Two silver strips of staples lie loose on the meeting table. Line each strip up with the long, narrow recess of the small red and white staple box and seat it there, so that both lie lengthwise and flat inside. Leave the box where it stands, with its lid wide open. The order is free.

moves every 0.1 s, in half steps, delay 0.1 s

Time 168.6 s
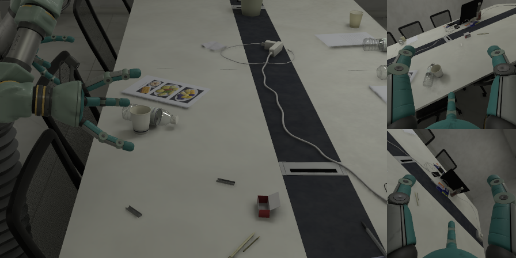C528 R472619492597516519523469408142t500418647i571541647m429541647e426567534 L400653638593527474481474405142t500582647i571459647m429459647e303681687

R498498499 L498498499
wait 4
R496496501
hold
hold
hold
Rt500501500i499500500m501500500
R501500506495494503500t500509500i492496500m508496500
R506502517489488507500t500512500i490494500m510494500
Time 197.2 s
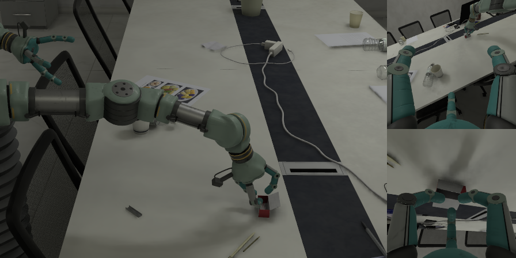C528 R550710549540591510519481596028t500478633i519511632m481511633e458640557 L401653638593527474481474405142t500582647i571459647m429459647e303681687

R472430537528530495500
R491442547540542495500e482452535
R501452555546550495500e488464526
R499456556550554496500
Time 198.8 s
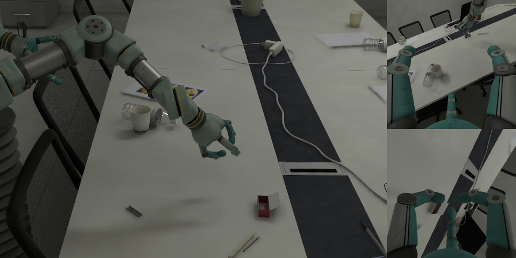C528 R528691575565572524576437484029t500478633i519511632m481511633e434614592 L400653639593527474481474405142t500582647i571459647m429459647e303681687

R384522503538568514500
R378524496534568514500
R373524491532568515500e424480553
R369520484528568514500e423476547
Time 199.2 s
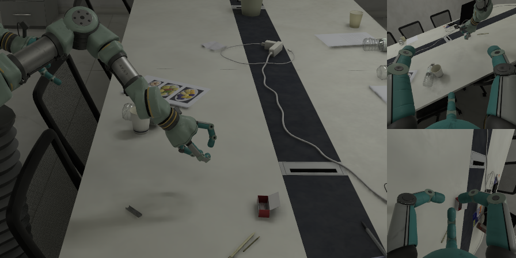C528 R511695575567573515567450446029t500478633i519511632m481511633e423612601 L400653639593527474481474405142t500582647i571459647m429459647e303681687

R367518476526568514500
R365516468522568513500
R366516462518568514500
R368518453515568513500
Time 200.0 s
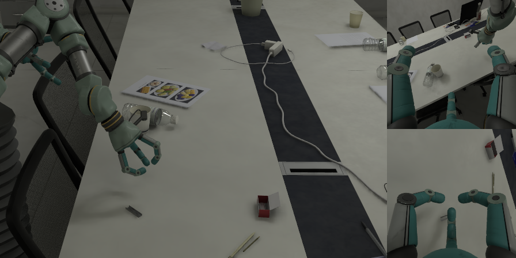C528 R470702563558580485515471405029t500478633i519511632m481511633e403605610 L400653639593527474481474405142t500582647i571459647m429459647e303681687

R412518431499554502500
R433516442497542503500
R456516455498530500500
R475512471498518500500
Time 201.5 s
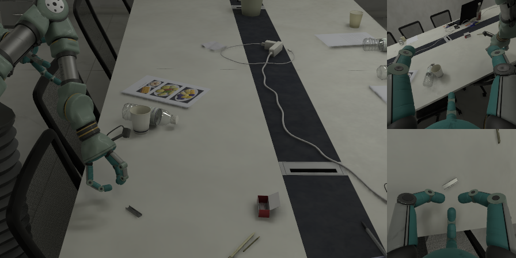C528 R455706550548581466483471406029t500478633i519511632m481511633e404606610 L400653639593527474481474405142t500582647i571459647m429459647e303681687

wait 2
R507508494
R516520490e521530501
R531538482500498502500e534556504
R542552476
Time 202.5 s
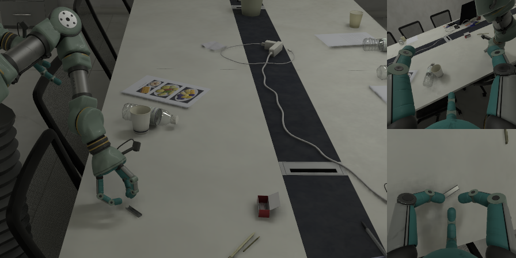C528 R463717546548581466484470406029t500478633i519511632m481511633e413620610 L400653639593527474481474405142t500582647i571459647m429459647e303681687

R505520495500498500500
hold
hold
hold
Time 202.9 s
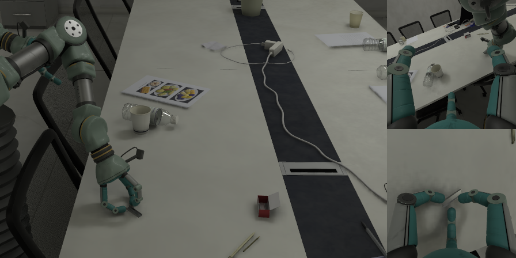C528 R464720546548581467485470406029t500478633i519511632m481511633e415623610 L400653639593527474481474405142t500582647i571459647m429459647e303681687

hold
R500500500
hold
R498502500
R498504500
R498506499
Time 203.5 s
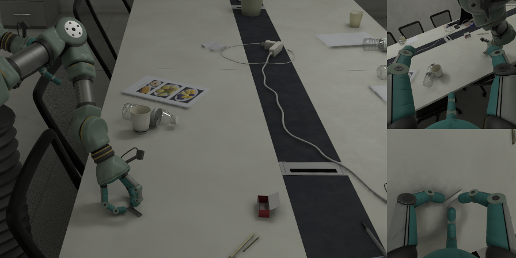C528 R464721546548581467485470406029t500478633i519511632m481511633e414624610 L400653639593527474481474405142t500582647i571459647m429459647e303681687

R498508499
R500498498
hold
hold
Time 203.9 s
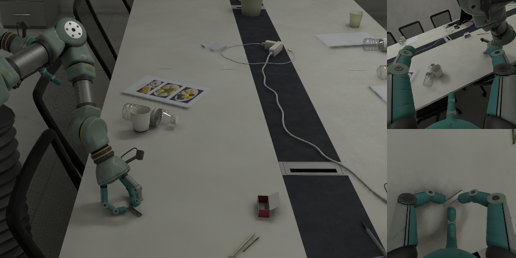C528 R464721546548581467485471406028t500479632i519511632m481511633e415624610 L400653639593527474481474405142t500582647i571459647m429459647e303681687

Rt500499501
Rt500499501
hold
Rt500505500i493496500m504497500
R500502498i491495500
Rt500505500i496497500m504497500
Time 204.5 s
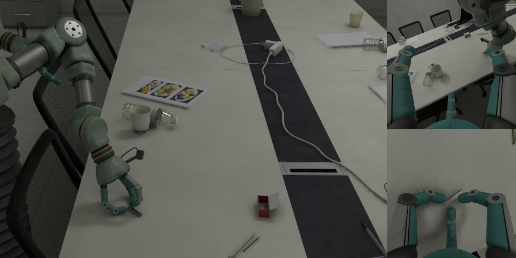C528 R464721546548581467485471406024t500480633i517510633m483510633e415624610 L400653639593527474481474405142t500582647i571459647m429459647e303681687

Rt500504500i496497500m505497500
Rt500503500m505497500
Rt500504500
R500498498t500501499i498499498m502498498
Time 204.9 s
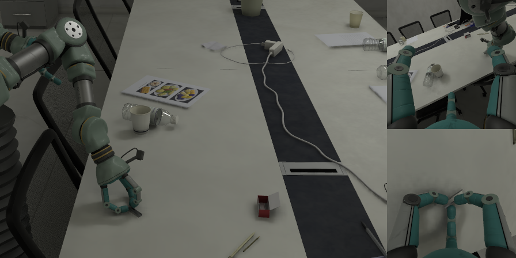C528 R464721546548581467485471406013t500485633i512506633m487508634e414624610 L400653639593527474481474405142t500582647i571459647m429459647e303681687

R500492498t500501498i498499498m502498497
R500486498m502497497
R498476499t500503499i497499500m503496498
R496466499t500503499i498499500
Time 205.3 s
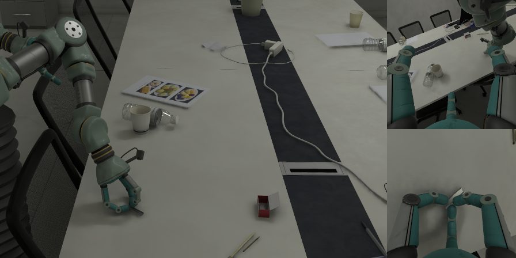C528 R464720546548581467485470406011t500484632i510505631m488508633e414622610 L400653639593527474481474405142t500582647i571459647m429459647e303681687

R494452501
R492444502
R492438502
R492448502
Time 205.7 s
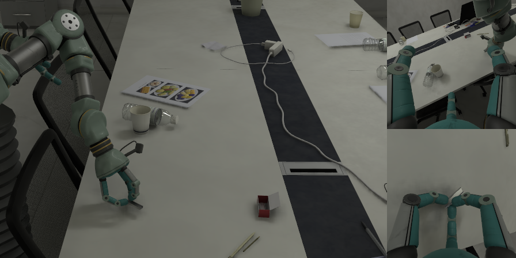C528 R464714547548581467485470406010t500485633i508505631m488508633e412614609 L400653639593527474481474405142t500582647i571459647m429459647e303681687

hold
hold
R500494498
hold
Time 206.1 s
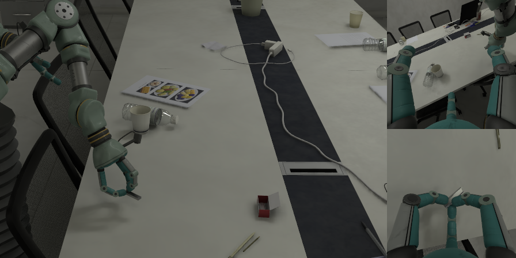C528 R463708547548581467485470406010t500485633i508505631m488508633e411610608 L400653639593527474481474405142t500582647i571459647m429459647e303681687

hold
R508492498500492500500
R516486498497482503500
R522480497492464508500
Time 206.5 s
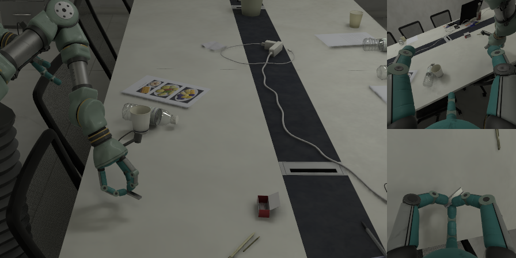C528 R464708547549581468488470405010t500485633i508505631m488508633e411610608 L400653639593527474481474405142t500582647i571459647m429459647e303681687

R528480495489448513500
R532480495485436514500
R534482496481428515500
R538482495478426513500e531502482
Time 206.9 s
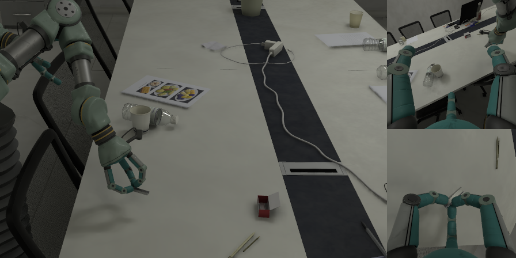C528 R469705547552583477518463409010t500485633i508505631m488508633e414609606 L400653639593527474481474405142t500582647i571459647m429459647e303681687

R540482497478424511500
R544482496478424509500
R547482497475422508500
R550484496475422506500
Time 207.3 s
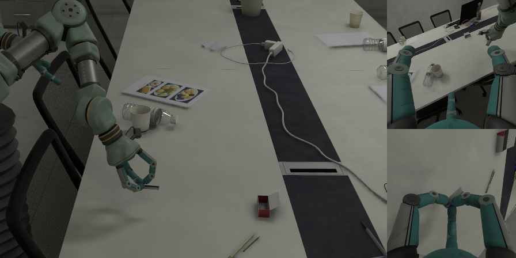C528 R475702547554584488554455429010t500485633i508505631m488508633e420610603 L400653639593527474481474405142t500582647i571459647m429459647e303681687

R551484498472422505500e537506475
R555484497472422503500
R555484497471422501500
R557486497471422499500
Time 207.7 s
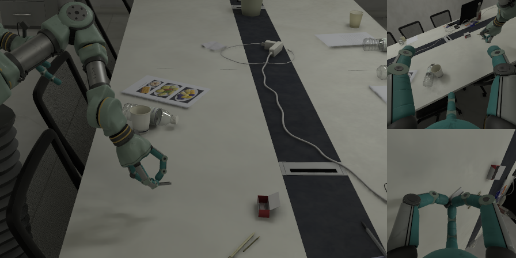C528 R484700547555584498578449464010t500485633i508504631m488508633e425610599 L400653639593527474481474405142t500582647i571459647m429459647e303681687

R559486496469424497500e536510471
R559488498468424495500e536512471
R561488498468424495500
R561488498466424494500
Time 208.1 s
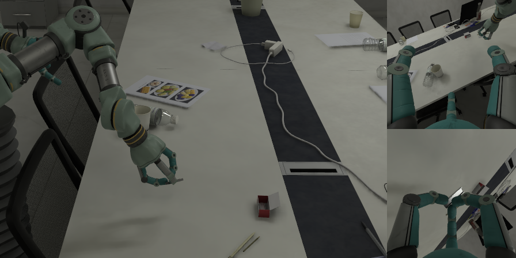C528 R493699547555583507583445506010t500485633i508505631m488508633e431612594 L400653639593527474481474405142t500582647i571459647m429459647e303681687

R563488497465422492500
R563490497465424492500e532518472
R563490497465424490500e533516467
R564492499463424490500e533520467
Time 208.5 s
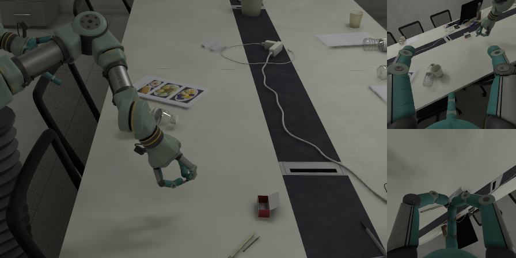C528 R503698548554583514570447548010t500485633i508505631m488508633e436614589 L400653639593527474481474405142t500582647i571459647m429459647e303681687

R564492499462424488500e532522470
R564492499462424488500e530520470
R564494499462426486500e530524470
R564496499460426487500e528524471
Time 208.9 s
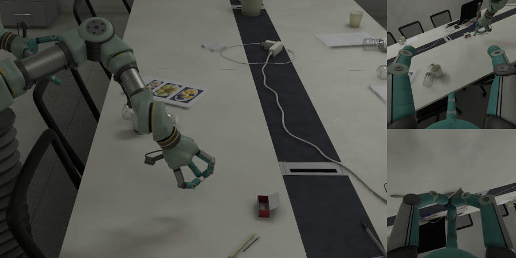C528 R513697548552583519540457581010t500485633i508505631m488508633e441617584 L400653639593527474481474405142t500582647i571459647m429459647e303681687

R564496499460426487500
R562496500457428485500
R560496500457428485500
R558498501457428485500
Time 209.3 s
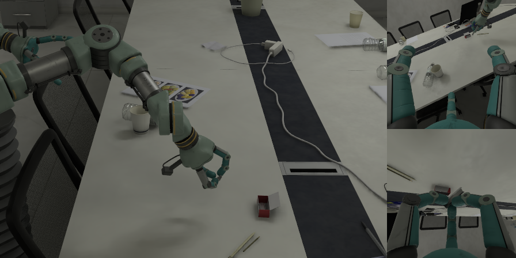C528 R523697548550584520502476597010t500485633i508504631m488508633e445621580 L400653638593527474481474405142t500582647i571459647m429459647e303681687

R558498501457428485500
R555500499458428487500e525528465
R554500502456428488500
R553500500456428486500
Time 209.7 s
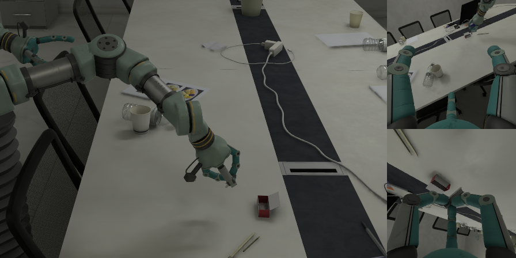C528 R532697548548585520464499593010t500485633i508505631m488508633e449625575 L400653639593527474481474405142t500582647i571459647m429459647e303681687

R549502501454428486500
R548502501454430486500
R546504502454430488500i499500499m502495497
R544506502454432488500
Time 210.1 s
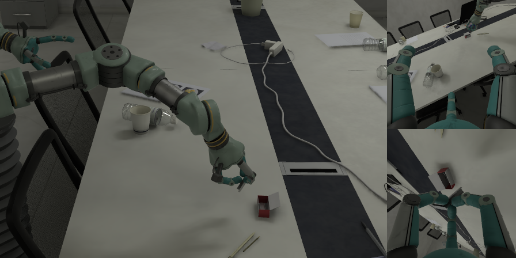C528 R540698548547587517433523570010t500485633i508504631m488508633e452630570 L400653638593527474481474405142t500582647i571459647m429459647e303681687

R541506501454432488500
R537506501453432491500
R533506502451432491500
R531508501451432491500
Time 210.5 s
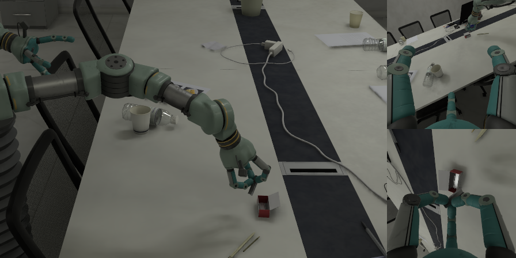C528 R547700548546588512415540534010t500485633i507505630m488508633e455635566 L400653638593527474481474405142t500582647i571459647m429459647e303681687

R527510502451434493500
R523510501455440494500
R517508502462448495500
R513510501472462496500
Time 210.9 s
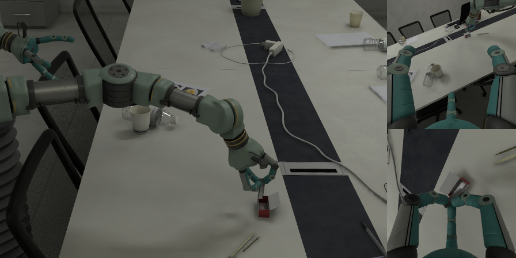C528 R551702548546589505412546494010t500485633i507505630m488508633e456639562 L400653638593527474481474405142t500582647i571459647m429459647e303681687

R510508500481476496500
R506506501489486498500
hold
hold
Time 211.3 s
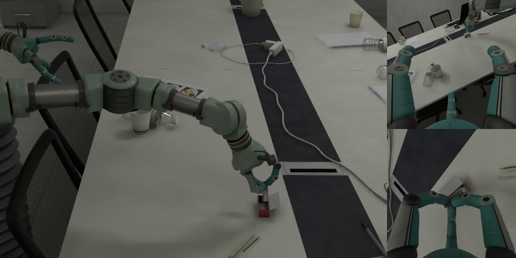C528 R553704548546589503413546480010t500485633i507505630m488508633e457642560 L400653638593527474481474405142t500582647i571459647m429459647e303681687

hold
R496496499
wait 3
R496494499
R494492499
hold
hold
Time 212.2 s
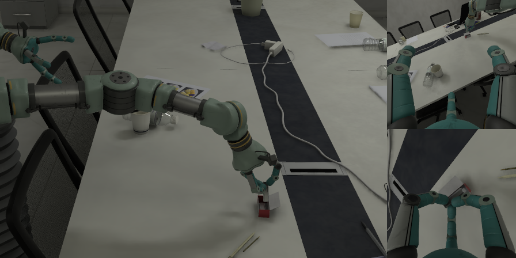C528 R553704548546589503414546480010t500485633i507505630m488508633e457641560 L400653638593527474481474405142t500582647i571459647m429459647e303681687

hold
hold
R499506513500504500500
R502514524500508502500
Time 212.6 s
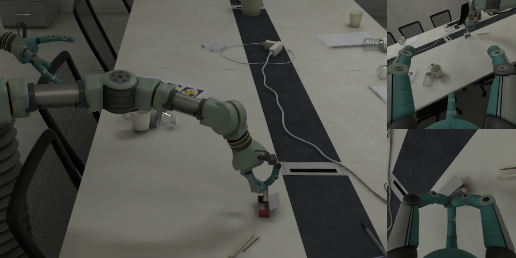C528 R553704549546589503413546480010t500485633i507505630m488508633e457641560 L400653638593527474481474405142t500582647i571459647m429459647e303681687

R504522536500512502500
R505526538502514501500
R502528533
R499530523
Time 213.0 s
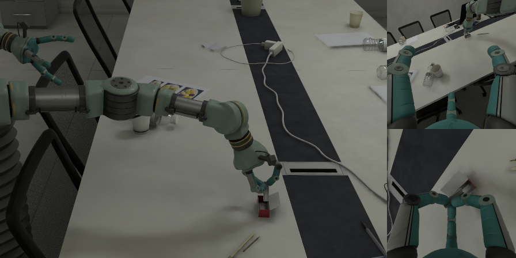C528 R554708554545589501412545486010t500485633i507505630m488508633e457646557 L400653638593527474481474405142t500582647i571459647m429459647e303681687

R497528513
R495522505
R494516501
R492508500
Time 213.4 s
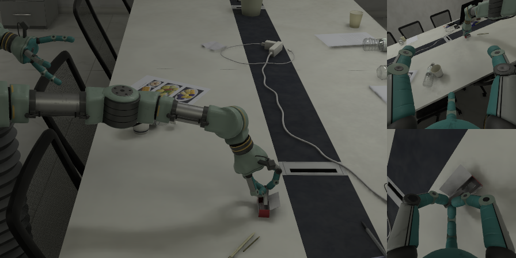C528 R555712556546589500412545487010t500485633i507505630m488508633e458649554 L400653638593527474481474405142t500582647i571459647m429459647e303681687

R490506500
R490502500
R488500501
R485498499
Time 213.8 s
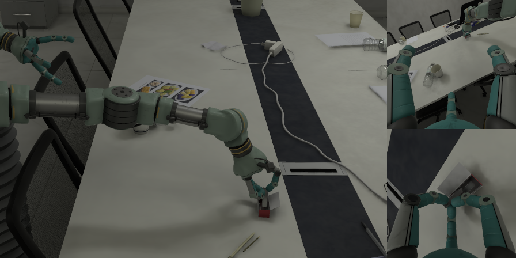C528 R554714556546589500412545487010t500485633i507505630m488508633e457650556 L400653638593527474481474405142t500582647i571459647m429459647e303681687

R484496500
R484496500
R484496500m502496498
R484496500
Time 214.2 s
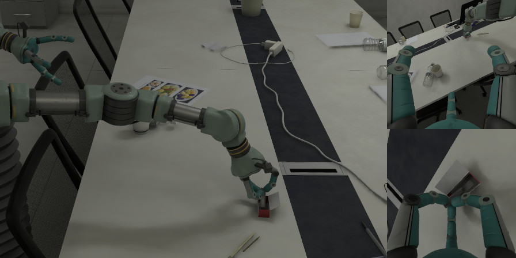C528 R553714556546589501412545487010t500485633i507505630m488508633e456649560 L400653639593527474481474405142t500582647i571459647m429459647e303681687

hold
hold
hold
R496494499
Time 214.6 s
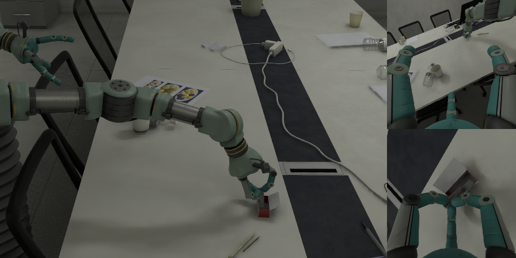C528 R552714556546589501412545487010t500485633i507505630m488508633e455649563 L400653638593527474481474405142t500582647i571459647m429459647e303681687

R498488499
R499484496
R501482487498496499500
R501482479498492499500
R500484473495490497500
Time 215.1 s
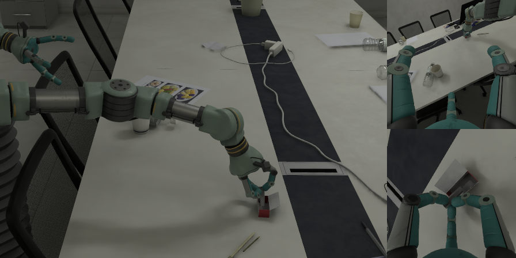C528 R552713555546589500412545486010t500485633i507505630m488508633e456648562 L400653638593527474481474405142t500582647i571459647m429459647e303681687

R499484471495488497500
R499484471495488497500
R501484471495488497500
R499488478
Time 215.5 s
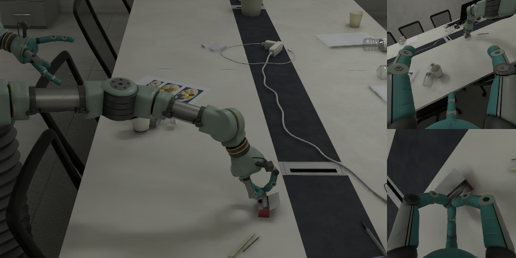C528 R553711551547588501414546479010t500485633i507505630m488508633e456646560 L400653638593527474481474405142t500582647i571459647m429459647e303681687

hold
R497494495
hold
hold
